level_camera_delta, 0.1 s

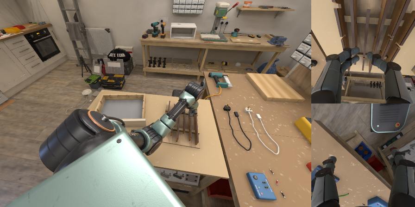R 313 660 -159, 6 100 -4, -66 7 75, 126, tips 0 -75 146, 12 74 147, -12 74 147. L 206 586 492, 8 97 21, -98 5 17, 17, tips 0 17 145, 12 -16 146, -12 -16 146. Base. Head 49 45. Camera 721, 0 71 70, 100 0 0

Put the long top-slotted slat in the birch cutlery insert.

R501500500500500500500 L536511504487501505501t500500500i500500500m500500500 B500500500
